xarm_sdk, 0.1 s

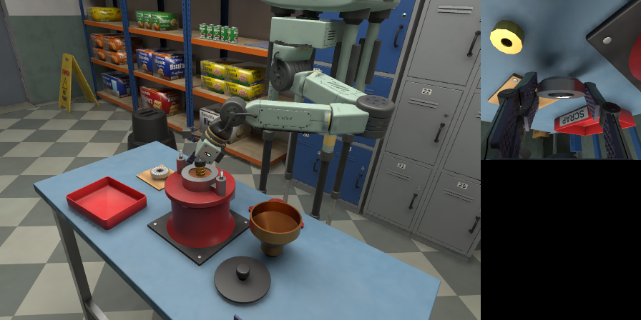R 677 -47 43, 36 -40 -85, 75 66 0, 56. Camera 1177 531 512, -70 -54 -47, -63 78 5
arm.set_servo_cartesian([677.2, -46.8, 42.8, 179.8, 32.2, 131.5])
arm.set_gripper_position(399)

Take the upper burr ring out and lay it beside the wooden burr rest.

arm.set_servo_cartesian([677.2, -46.7, 29.8, 179.9, 32.3, 131.6])
arm.set_gripper_position(334)
